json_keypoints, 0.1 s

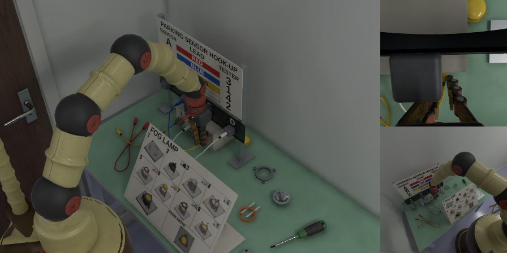R 671 171 59, 9 0 -100, 3 -100 0, 11. Camera -228 -933 1496, 44 57 -69, 77 -64 -4
{"arm": {"points": [659.7, 171.3, 178.5, 670.4, 187.0, 59.0, 671.4, 155.8, 59.1]}}

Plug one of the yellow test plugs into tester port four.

{"arm": {"points": [658.9, 171.2, 178.7, 669.3, 194.4, 59.2, 670.7, 148.1, 59.3]}}
